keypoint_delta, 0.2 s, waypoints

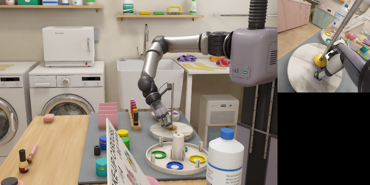R 128 446 1153, 43 90 2, 9 -1 -100, 34, tips 13 8 93, 13 71 93, 5 38 54, -9 36 48. Base. Camera 486, 0 26 97, 100 -1 0

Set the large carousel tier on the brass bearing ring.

R472474496500499505501499496t500498502i500503502m500498505r500499503 B500500500
